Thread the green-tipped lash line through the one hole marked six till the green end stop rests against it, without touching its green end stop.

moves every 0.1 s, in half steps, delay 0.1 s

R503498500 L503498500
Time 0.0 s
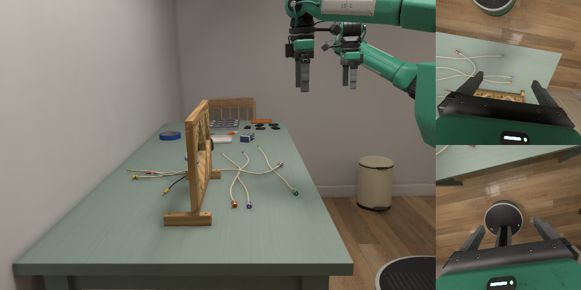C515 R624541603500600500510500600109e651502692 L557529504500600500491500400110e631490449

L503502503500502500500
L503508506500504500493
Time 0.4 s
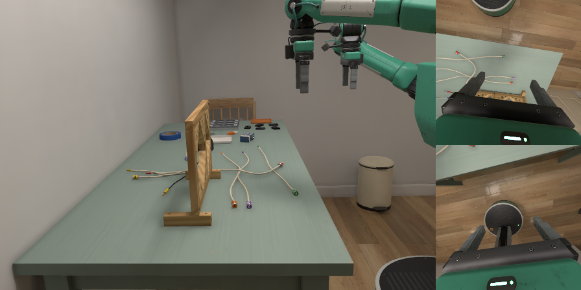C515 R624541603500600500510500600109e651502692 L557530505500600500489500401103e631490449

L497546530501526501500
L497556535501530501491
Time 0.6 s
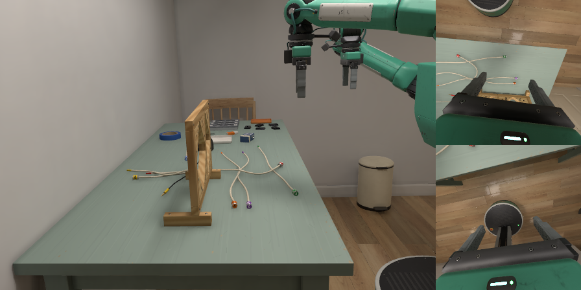C515 R624541603500600500510500600109e651502692 L556534507499600501481501402096e629491449

L498564540501534501500e475522512
L497568541501536501492e475522515
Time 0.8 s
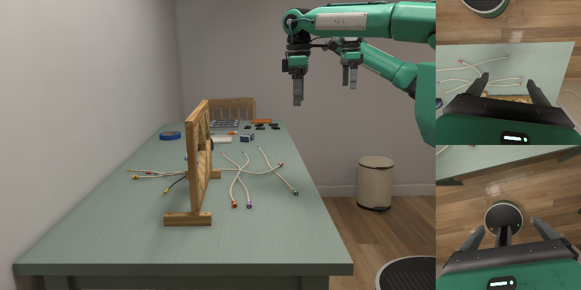C515 R624541603500600500510500600109e651502692 L556541511499600501470501405087e627494449

L497570544501538501500
L496570545503538503491
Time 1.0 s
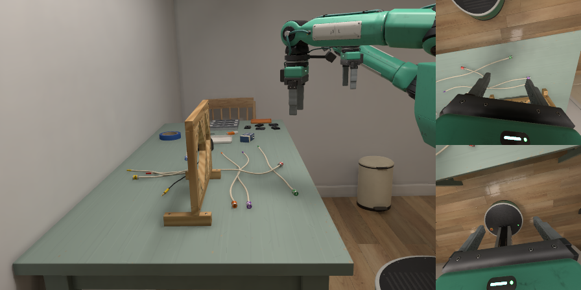C515 R624541603500600500510500600109e651502692 L555549516499600502457501410079e625496451

L496568543503536503500
L497568541503536503492e470530521
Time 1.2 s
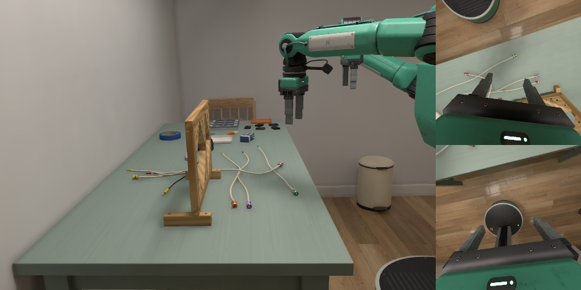C515 R624541604500600500510500600109e651502692 L554556520499600503445501417070e622499452

L497568544501538501500e471528525
L497570544501538501491e470532526
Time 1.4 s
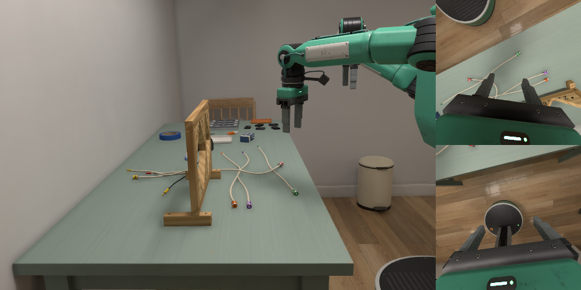C515 R624541603500600500510500600109e651502692 L554564525498600503434501425062e619503454

L497570544503538503500
L496568543503536503493
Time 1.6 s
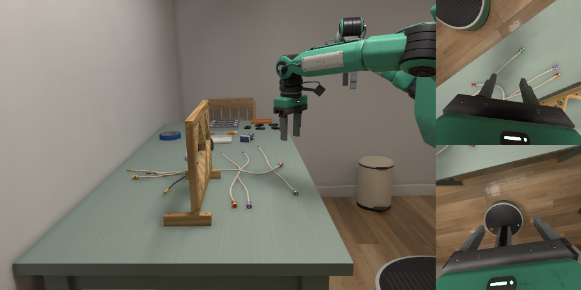C515 R624541604500600500510500600109e651502692 L553573531498600504422501438053e614508458

L496572543501538501500
L496578545501538501494e467542538
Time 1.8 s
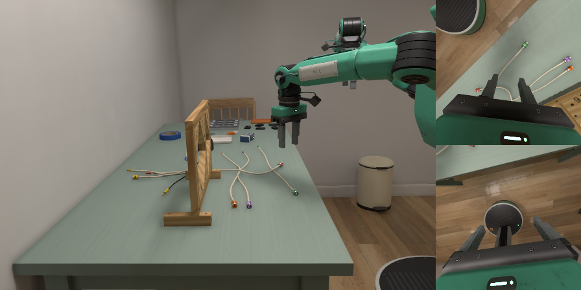C515 R624541603500600500510500600109e651502692 L552581535499600505414501449046e611512460

L496578545503536503500
L497576544503534503497
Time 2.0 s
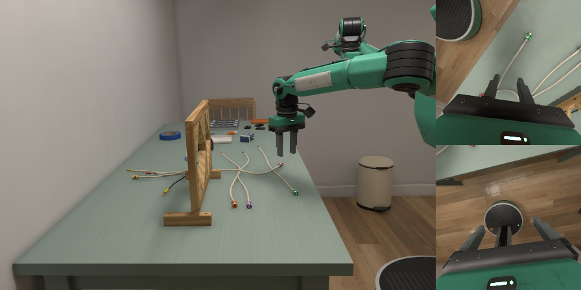C515 R624541604500600500510500600109e651502692 L552587539499600505409501458040e609514462

L497572538500532503500
L497562533500526503500e480536533
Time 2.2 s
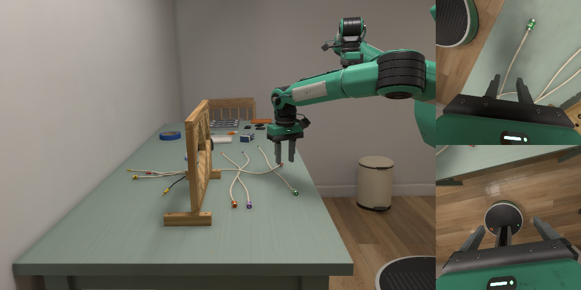C515 R624541604500600500510500600109e651502692 L551596544499600506405501470037e606519466

L498546523501518501500e485528525
L500528514501512501500e491520516
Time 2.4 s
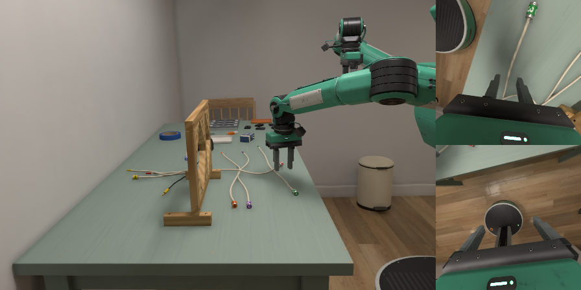C515 R624541604500600500510500600109e651502692 L551602547499600506402500478037e604523469

L502512507501506501500
hold
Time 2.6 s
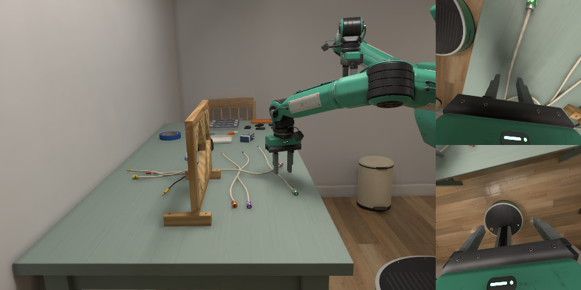C515 R624541604500600500510500600109e651502692 L551605548499600506402500482037e603525471

hold
L501498499
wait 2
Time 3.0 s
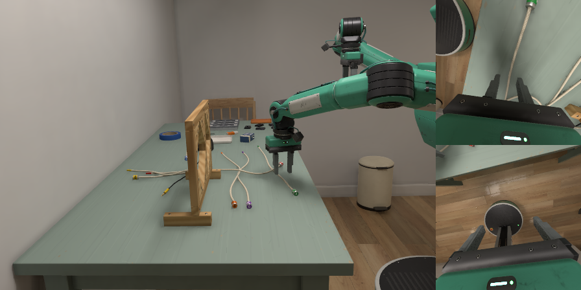C515 R624541604500600500510500600109e651502692 L551605548499600507402500482037e603525471

L503496497
hold
hold
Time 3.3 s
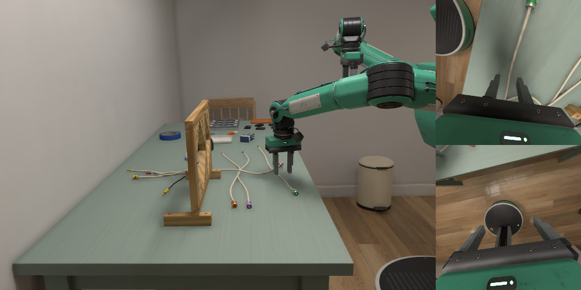C515 R624541604500600500510500600109e651502692 L551605548499600507402500482037e603525471

hold
L501500499500500500495
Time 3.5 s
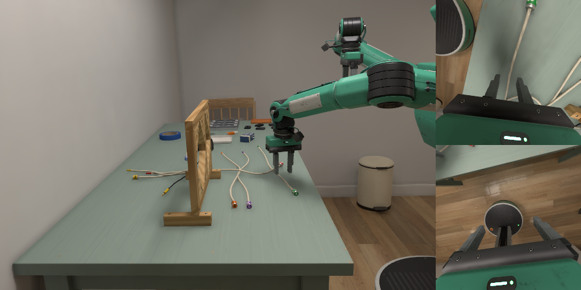C515 R624541604500600500510500600109e651502692 L551605548499600507402500482037e603525471

L501502499500502500500
L500506500500502500494
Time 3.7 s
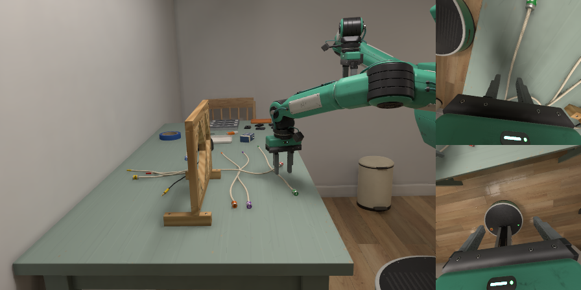C515 R624541604500600500510500600109e651502692 L551605548499600507401500483032e603525471

L500506500500502500500
L500506500500502500496
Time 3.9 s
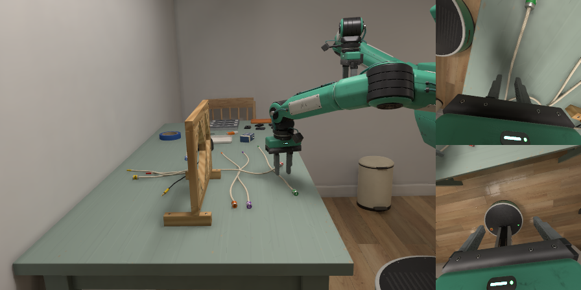C515 R624541604500600500510500600109e651502692 L551606548499600507401500483030e603526471

L500506500500504500500
L500508500500504500497
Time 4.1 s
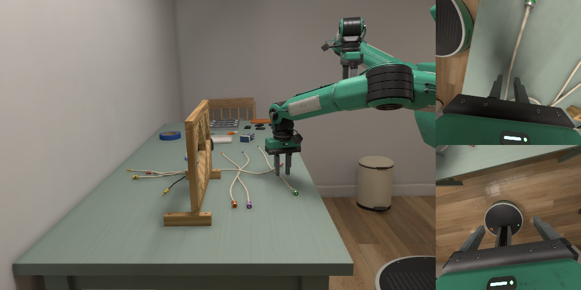C515 R624541604500600500510500600109e651502692 L550607548499600507401500484026e603526471

L499508499
L500508497
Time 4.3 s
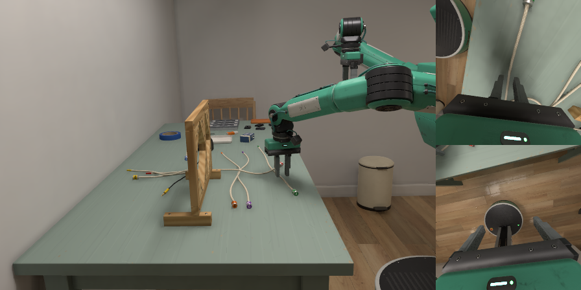C515 R624541604500600500510500600109e651502692 L550608548499600507401500486023e603527471

L501506499
L503506500
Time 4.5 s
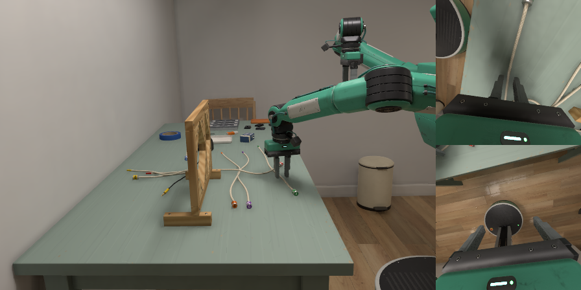C515 R624541604500600500510500600109e651502692 L550609548499600507401500486023e602528471

L503508500
L503508500
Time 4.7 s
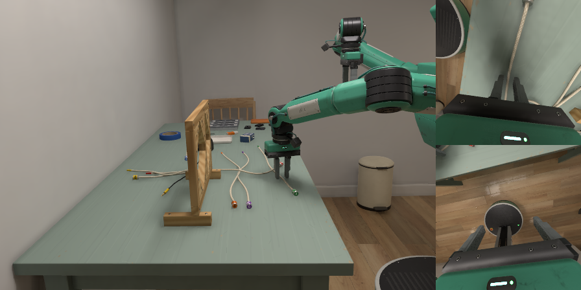C515 R624541604500600500510500600109e651502692 L550609548499600507401500486023e602528471

L501508499
L501498499
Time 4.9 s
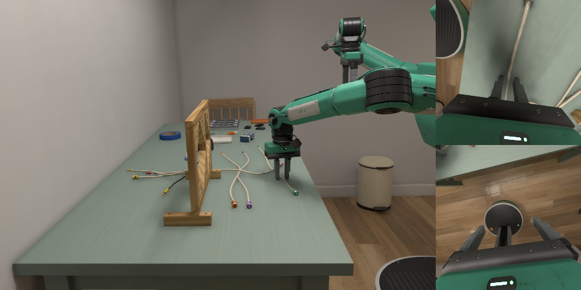C515 R624541604500600500510500600109e651502692 L550610548499600507401500486022e602529471

hold
hold
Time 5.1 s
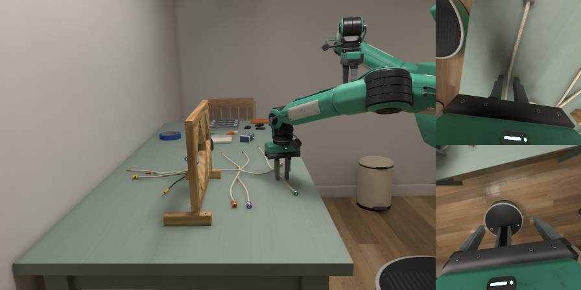C515 R624541604500600500510500600109e651502692 L550610548499600507401500486022e602529471

hold
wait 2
L503498500500500500478
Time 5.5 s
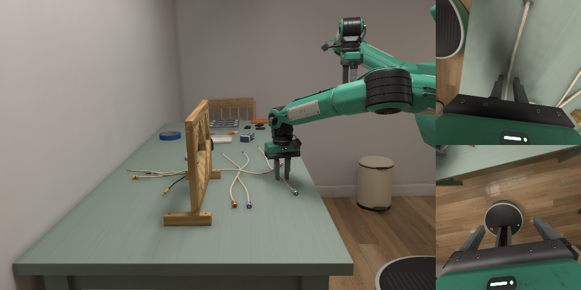C515 R624541604500600500510500600109e651502692 L550610548499600507401500486023e602529471

hold
hold
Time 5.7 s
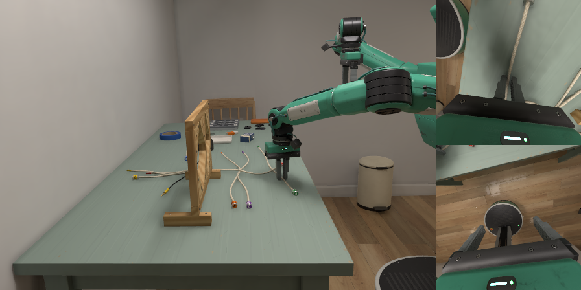C515 R624541604500600500510500600109e651502692 L550610548499600507401500486005e602529471

hold
hold
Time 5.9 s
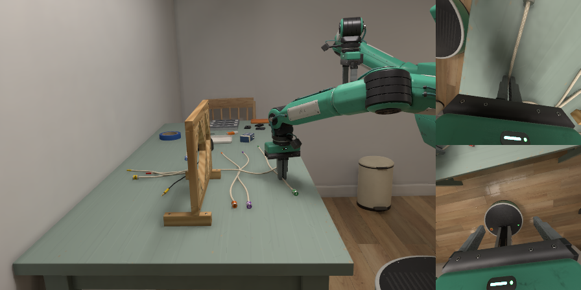C515 R624541604500600500510500600109e651502692 L550610548499600507401500486005e602529471

hold
hold
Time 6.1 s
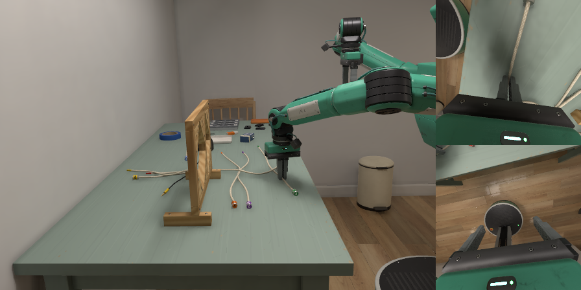C515 R624541604500600500510500600109e651502692 L550610548499600507401500486005e602529471

L497490489
L489482473
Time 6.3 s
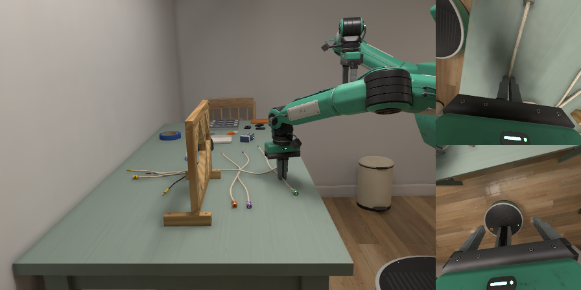C515 R624541604500600500510500600109e651502692 L550610547499600507401500486005e602529471

L480478448
L474478426500502503500
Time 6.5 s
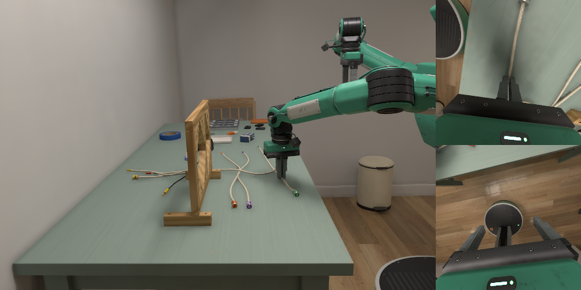C515 R624541604500600499510500600109e651502692 L548608545499600507401500486005e603528470

L469484413e516498457
L467490409499500501500e514502461
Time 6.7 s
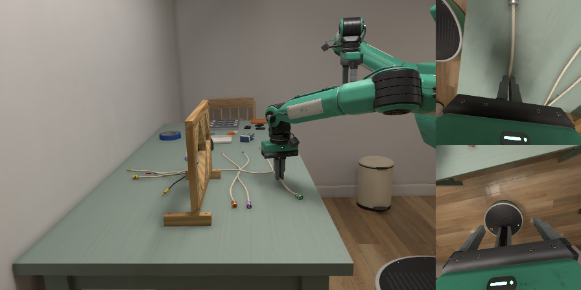C515 R624541603500600500510500600109e651502692 L544606534498600507401499487005e605528462

L467494406496498502500e516504463
L469494405e516506463
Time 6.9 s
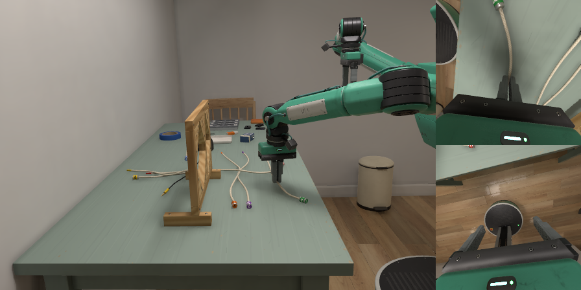C515 R624541603500600500510500600109e651502692 L541605524498600506401499486005e607528458

L472494405496500504500e517506461
L477498402495500506500e517508461
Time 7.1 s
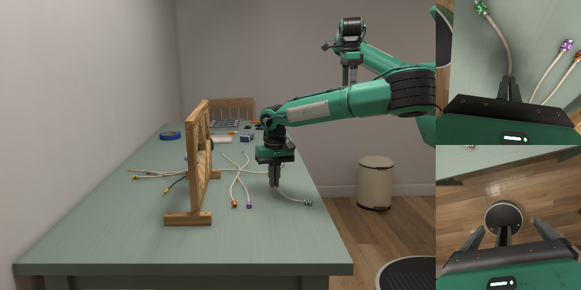C515 R624541604500600500510500600109e651502692 L538605517498600505401498486005e608528456

L478500400495500506500e519508463
L479498403495500506500e517506467
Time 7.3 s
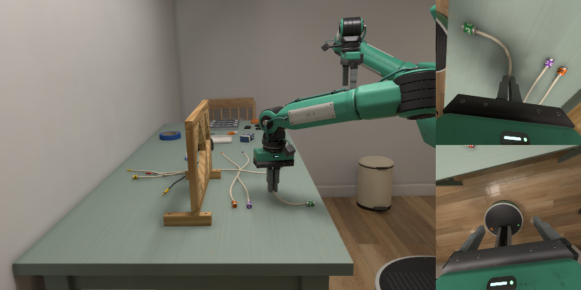C515 R624541603500600500510500600109e651502692 L536605506495600503401496486005e611529451

L477496402495500506500e517504470
L477496402495500506500e518504473
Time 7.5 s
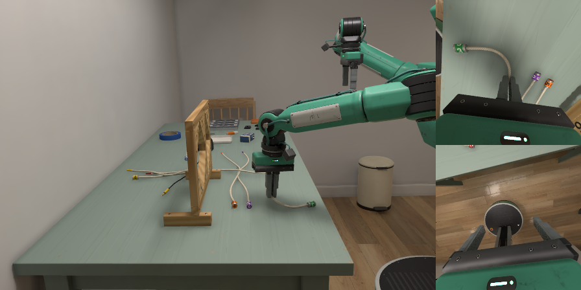C515 R624541603500600500510500600109e651502692 L533605496494600501401494486005e613529447

L473498403495500506500e511510480
L469498405493500504500e507514487
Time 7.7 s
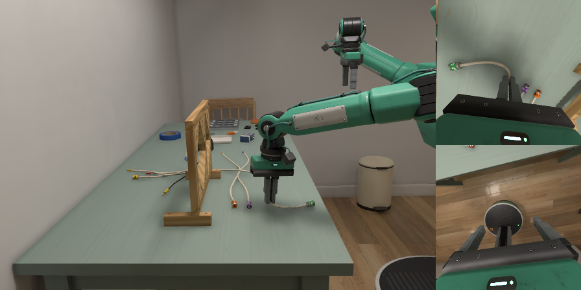C515 R624541603500600500510500600109e651502692 L530605485492600500401492486005e615529443

L469498408493500504500e501514493
L469498408495500506500e504510493
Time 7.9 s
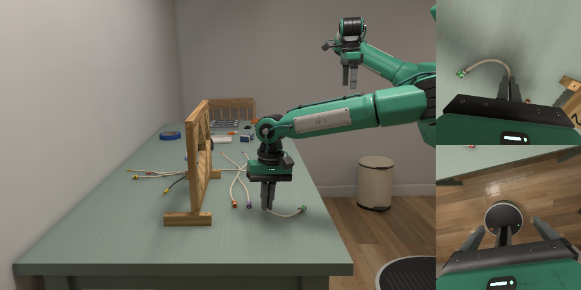C515 R624541603500600500510500600109e651502692 L526605472490599497401490487005e617531441

L466498408493500507500e499512499
L466500408493500507500e496518502
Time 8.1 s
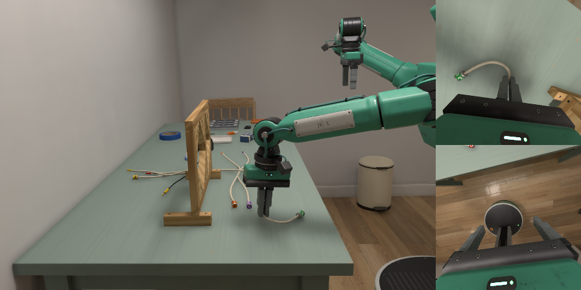C515 R624541603500600500510500600109e651502692 L522605463488599495402487487005e617532440

L468506412495500506500e490522507
L471510417495500506500e488524510
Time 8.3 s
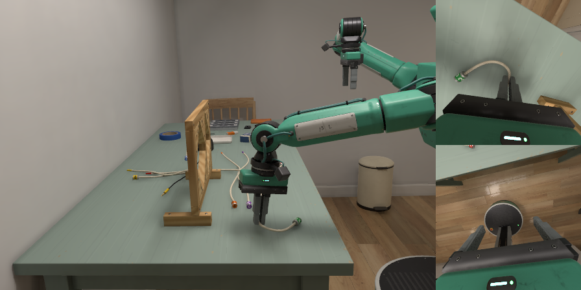C515 R624541603500600500510500600109e651502692 L519605455486599493402486487005e617533440

L478512438e491520513
L487512461496500504500
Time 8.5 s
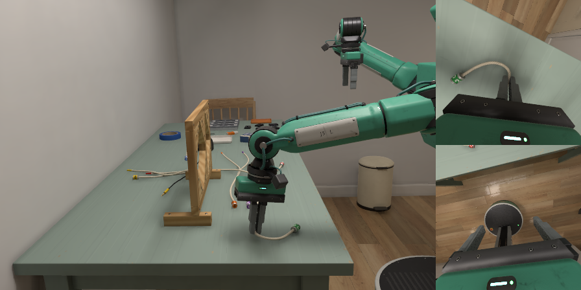C515 R624541603500600500510500600109e651502692 L516607445485598492402484487005e616536441

L495506485
hold
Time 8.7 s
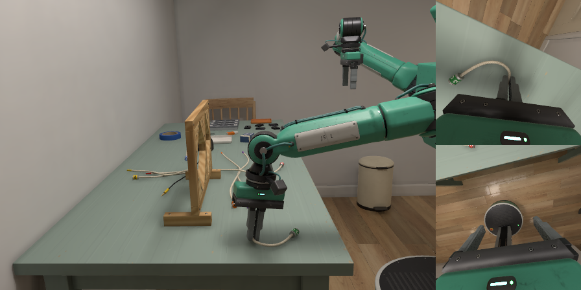C515 R624541603500600500510500600109e651502692 L515609443484598491402483488005e616537441

hold
hold
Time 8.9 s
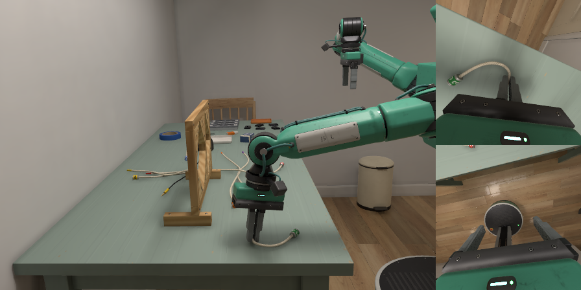C515 R624541603500600500510500600109e651502692 L515609443484598491402482488005e616537441

hold
hold
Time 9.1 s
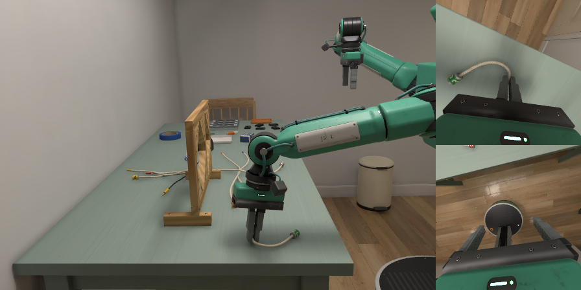C515 R624541603500600500510500600109e651502692 L515609443484598491402482488005e616537441

L502496504
L503494506
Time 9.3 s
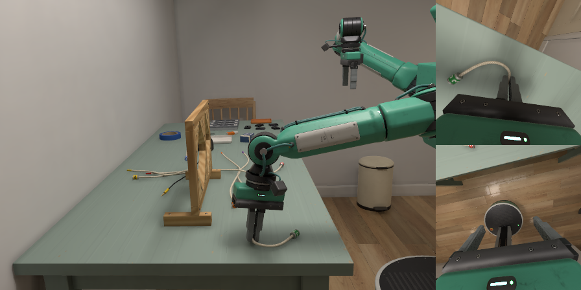C515 R624541603500600500510500600109e651502692 L515609443484598491402482488005e616537441

hold
hold
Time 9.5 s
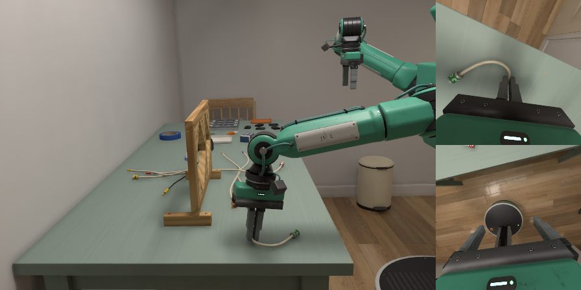C515 R624541603500600500510500600109e651502692 L515608444484598491402482488005e616537441

L503498500
hold
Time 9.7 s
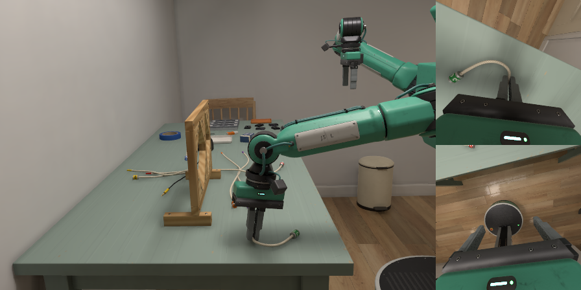C515 R624541603500600500510500600109e651502692 L515608444484598491402482488005e616537441

L501498501500500500526
hold
